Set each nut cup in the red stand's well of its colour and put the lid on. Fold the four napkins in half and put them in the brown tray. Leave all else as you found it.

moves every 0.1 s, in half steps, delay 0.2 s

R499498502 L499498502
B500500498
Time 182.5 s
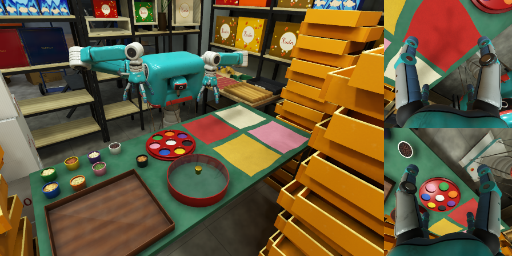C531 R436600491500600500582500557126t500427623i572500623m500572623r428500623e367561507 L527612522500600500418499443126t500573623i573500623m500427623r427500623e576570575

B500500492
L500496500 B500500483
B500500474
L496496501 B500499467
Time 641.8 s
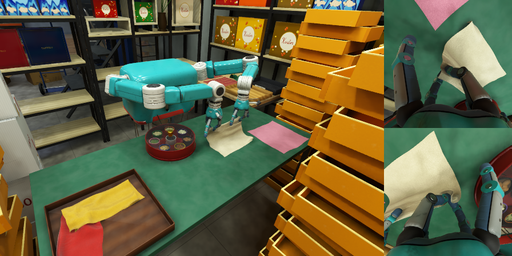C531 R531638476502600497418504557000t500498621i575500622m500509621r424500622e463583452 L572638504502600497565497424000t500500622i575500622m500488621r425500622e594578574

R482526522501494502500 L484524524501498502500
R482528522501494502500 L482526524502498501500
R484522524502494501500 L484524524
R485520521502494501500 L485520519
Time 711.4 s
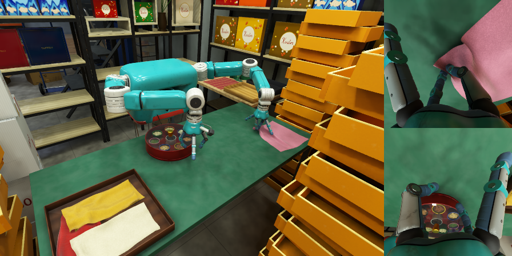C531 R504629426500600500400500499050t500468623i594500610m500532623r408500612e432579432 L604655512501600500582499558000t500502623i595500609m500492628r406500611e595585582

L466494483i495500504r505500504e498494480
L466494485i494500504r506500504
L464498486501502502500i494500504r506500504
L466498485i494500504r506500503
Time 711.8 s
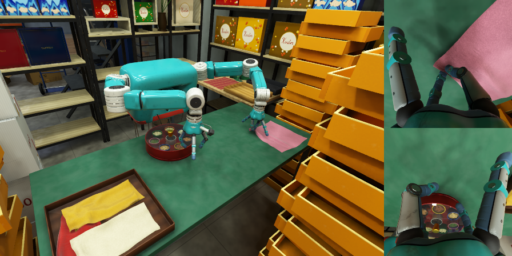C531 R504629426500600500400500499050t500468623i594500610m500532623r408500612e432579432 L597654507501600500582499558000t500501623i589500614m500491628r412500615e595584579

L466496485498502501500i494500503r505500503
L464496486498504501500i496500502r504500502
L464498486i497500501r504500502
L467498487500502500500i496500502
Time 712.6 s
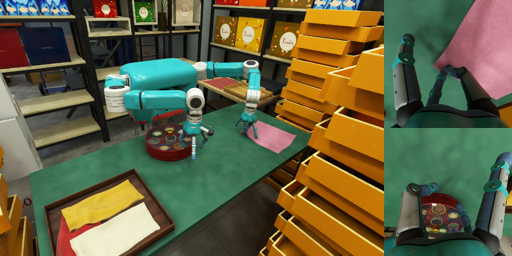C531 R504629426500600500400500499050t500468623i594500610m500532623r408500612e432579432 L583654501500600500583500555000t500501623i577500621m500491628r423500621e594584571

hold
hold
hold
hold
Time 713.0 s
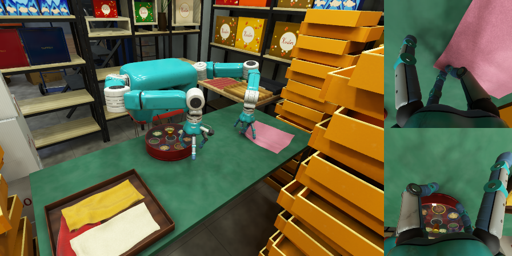C531 R504629426500600500400500499050t500468623i594500610m500532623r408500612e432579432 L581654500500600500584500555000t500501623i575500622m500491628r425500622e594585570

hold
hold
hold
hold
hold
hold
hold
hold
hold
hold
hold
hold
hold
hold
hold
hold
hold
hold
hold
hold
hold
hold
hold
L499496502
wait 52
L493498496
L484498488
L473496481500504500500
L465496475
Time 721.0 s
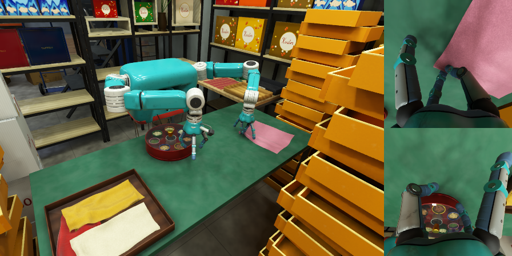C531 R504629426500600500400500499050t500468623i594500610m500532623r408500612e432579432 L580654499500600500584500555000t500501623i575500622m500491628r425500622e594585569

L460496472500504500500
L457496469500504500500
Re502500499 L457498469500506500500e487498458
L459498468
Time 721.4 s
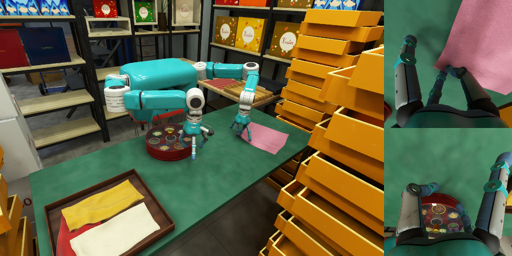C531 R504629426500600500400500499050t500468623i594500610m500532623r408500612e432579432 L572654493500600500585500552000t500501623i575500622m500491628r425500622e593586563

L457496469498504501500
L457496469498506501500
L458498471499506498500
L456498472499504498500
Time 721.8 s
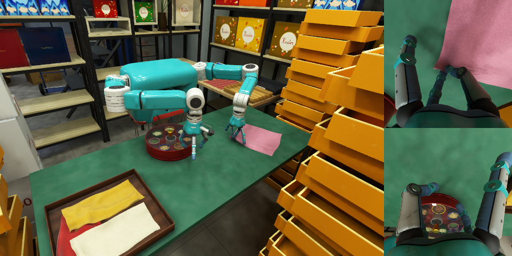C531 R504629426500600500400500499050t500468623i594500610m500532623r408500612e432579432 L563654486500600500587500549000t500501623i575500622m500491628r425500622e590586554

L455496476500506500500
L452496481500508500500
L450496486500510500500
L448496493498510501500
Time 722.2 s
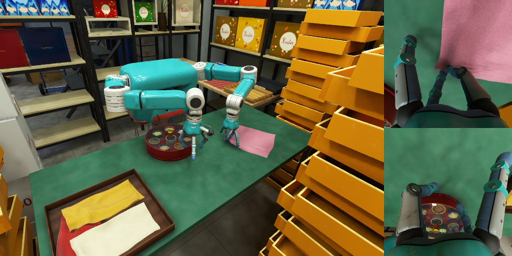C531 R504629426500600500400500499050t500468623i594500610m500532623r408500612e432579432 L554654480500600500589500545000t500501623i575500622m500491628r425500622e586586546

L448496499498512501500
L449498503500512500500
L448498509500512500500
L451496519500512500500
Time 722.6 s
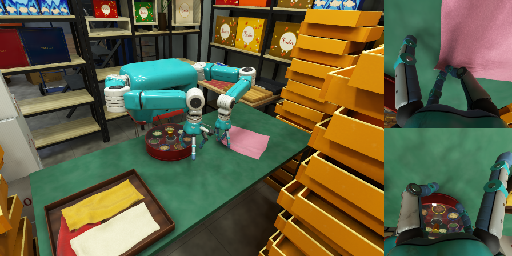C531 R504629426500600500400500499050t500468623i594500610m500532623r408500612e432579432 L543654479500600500593500538000t500501623i575500622m500491628r425500622e582587540

L457496530500514500500
L463498538500514500500
L469498543501512502500
L475496547501512502500
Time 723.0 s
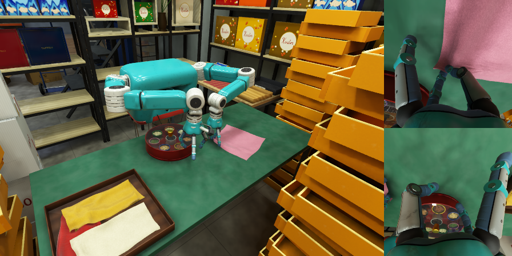C531 R504629426500600500400500499050t500468623i594500610m500532623r408500612e432579432 L533654483500600500596500529000t500501623i575500622m500491627r425500622e580587537

L480496550500512500500
L486498550500512500500e509490516
L493498552500510500500
L497496553500510500500
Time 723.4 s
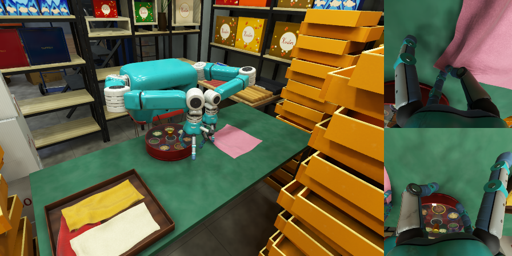C531 R504629426500600500400500499050t500468623i594500610m500532623r408500612e432579432 L528654493500600500598500520000t500501623i575500622m500491627r425500622e582586540

L502498554502508499500
L504498553502508499500
L503498545500508500500
L503498537500506500500
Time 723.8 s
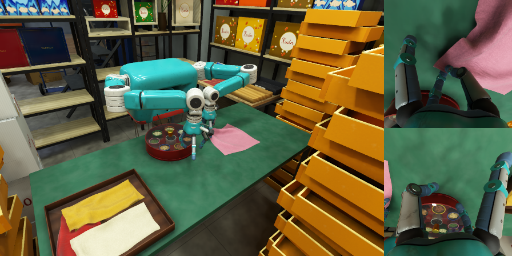C531 R504629426500600500400500499050t500468623i594500610m500532623r408500612e432579432 L528654505500600500599500513000t500501623i575500622m500491627r425500622e585584545

L502498527
L501498518502502501500
hold
hold
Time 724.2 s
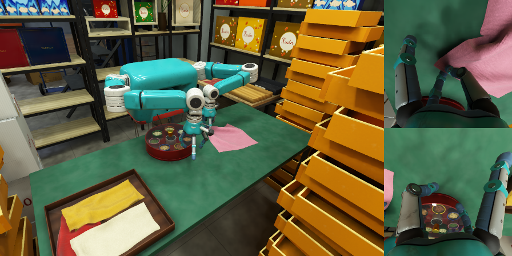C531 R504629426500600500400500499050t500468623i594500610m500532623r408500612e432579432 L528654511500600500600500510000t500501623i575500622m500491627r425500622e588584550

hold
hold
L499496502498500499500
hold
L500498500
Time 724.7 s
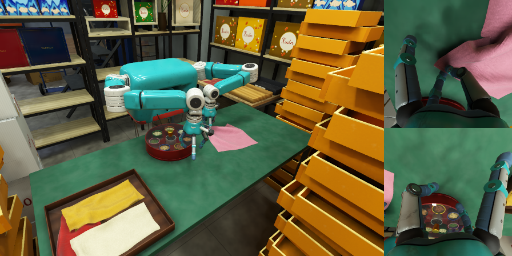C531 R504629426500600500400500499050t500468623i594500610m500532623r408500612e432579432 L529654512500600501600500509000t500501623i575500622m500491627r425500622e588584551

Ri502500498r496500496 L500498500
R504498507500498500500t500503499m500496499
R513502515500496500500t500512496i499500500m500482494r498500498
R527508527500494500500t500503500i502500498m500495499r496500496
